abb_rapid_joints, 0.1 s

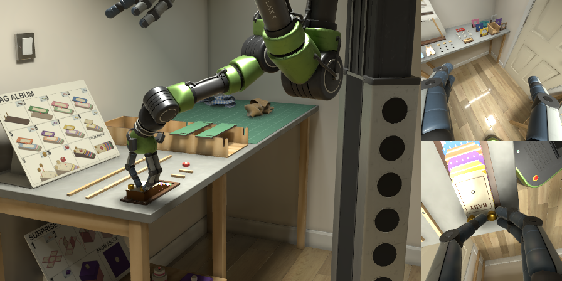R joints -25 4 73 -40 -63 -102, 485 -101 54, -1 1 -100, -78 63 1, 16, tips 0 -17 145, 12 15 146, -12 16 147. L joints 43 3 142 57 -98 82, 489 419 523, 76 31 -57, 38 -92 1, 126, tips 0 75 145, 12 -74 147, -12 -74 147. Torso joints 824. Base. Camera 447 1435 547, -9 -97 -24, -100 10 0
T_ROB_R: MoveAbsJ [-24.9,3.6,73.1,-39.7,-63.3,-101.9], vmax, fine, tool0;
T_ROB_R: g_MoveTo 15.7;
T_ROB_R: Set_thumb [0.0,-17.1,145.4];
T_ROB_R: Set_index [11.5,15.1,146.3];
T_ROB_R: Set_middle [-11.5,16.4,147.0];
T_ROB_L: MoveAbsJ [42.8,2.7,141.7,56.7,-97.5,81.9], vmax, fine, tool0;
T_ROB_L: g_MoveTo 126.1;
T_ROB_L: Set_thumb [0.0,75.2,145.4];
T_ROB_L: Set_index [11.5,-74.1,146.5];
T_ROB_L: Set_middle [-11.5,-74.1,146.5];
Set_torso [823.7];
Set_base [0.0,0.0,0.0];

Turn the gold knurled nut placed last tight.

T_ROB_R: MoveAbsJ [-23.9,1.9,74.4,-37.9,-55.6,-111.4], vmax, fine, tool0;
T_ROB_R: g_MoveTo 16.4;
T_ROB_R: Set_thumb [0.0,-17.8,145.6];
T_ROB_R: Set_index [11.5,15.4,146.6];
T_ROB_R: Set_middle [-11.5,16.1,146.3];
T_ROB_L: MoveAbsJ [42.8,2.7,141.7,56.6,-97.5,81.9], vmax, fine, tool0;
Set_base [-0.1,-0.1,0.0];
